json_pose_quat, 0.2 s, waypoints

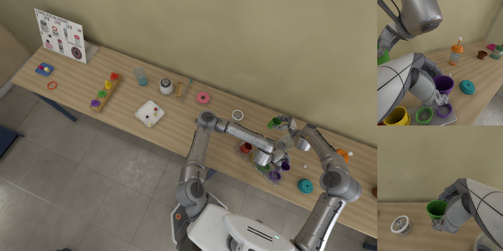R 774 74 222, -5 66 -75, 100 7 0, 41, tips 14 22 134, 25 79 136, 7 79 135, -11 74 131. L 559 -98 227, -5 -66 -75, -100 8 0, 41, tips 14 -22 134, 25 -78 136, 6 -79 135, -11 -74 131. Base. Camera 50 238 1365, 30 21 -93, 62 -78 2
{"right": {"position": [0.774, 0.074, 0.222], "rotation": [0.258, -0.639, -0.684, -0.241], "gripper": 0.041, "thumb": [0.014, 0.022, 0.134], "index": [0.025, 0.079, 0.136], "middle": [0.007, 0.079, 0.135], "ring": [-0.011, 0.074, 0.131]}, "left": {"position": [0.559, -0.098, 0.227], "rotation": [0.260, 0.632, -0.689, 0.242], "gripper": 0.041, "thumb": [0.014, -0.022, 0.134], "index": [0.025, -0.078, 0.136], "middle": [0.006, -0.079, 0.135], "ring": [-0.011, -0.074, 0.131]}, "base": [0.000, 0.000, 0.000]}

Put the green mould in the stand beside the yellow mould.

{"right": {"position": [0.774, 0.074, 0.223], "rotation": [0.258, -0.637, -0.686, -0.239], "gripper": 0.026, "thumb": [0.013, 0.028, 0.133], "index": [0.024, 0.076, 0.135], "middle": [0.007, 0.076, 0.135], "ring": [-0.011, 0.073, 0.131]}, "left": {"position": [0.558, -0.141, 0.141], "rotation": [0.261, 0.628, -0.693, 0.239], "gripper": 0.026, "thumb": [0.013, -0.028, 0.133], "index": [0.025, -0.075, 0.135], "middle": [0.006, -0.076, 0.134]}, "base": [0.000, 0.001, -0.001]}
